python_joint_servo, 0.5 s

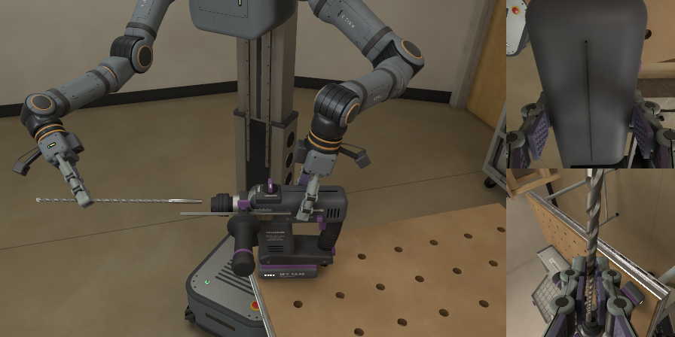R joints 42 -5 50 52 -70 -143, 685 15 203, 30 80 -52, -53 -31 -79, 7. L joints 3 58 100 69 -90 -50, 457 407 196, 11 -19 -98, 86 51 0, 64. Torso joints 924. Camera 1157 708 802, -71 -42 -57, -51 86 0
right.servo_j([0.729, -0.093, 0.868, 0.905, -1.226, -2.489])
right.gripper.move(0.007)
left.servo_j([0.047, 1.021, 1.743, 1.201, -1.569, -0.872])
left.gripper.move(0.064)
torso.move(0.924)

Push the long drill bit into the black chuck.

right.servo_j([0.733, -0.097, 0.856, 0.911, -1.226, -2.498])
right.gripper.move(0.000)
left.servo_j([0.045, 1.022, 1.742, 1.200, -1.565, -0.891])
left.gripper.move(0.054)
